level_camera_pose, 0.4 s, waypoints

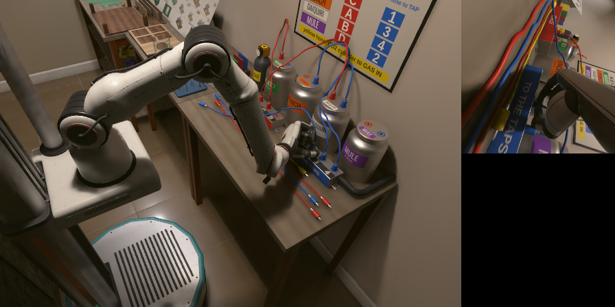R 342 799 814, 92 35 19, -17 -7 98, 2, tips 22 50 153, 25 83 157, 9 64 89, -15 62 79, -32 60 72. Base. Camera 866, 2 72 69, 100 -2 0
R586700454592535519483493598002t500500500i500500500m500500500r500500500l500500500 B500500500

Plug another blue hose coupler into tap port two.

R580699451592535518483493598008t500495500i499506499m500499503r500499502l501499502
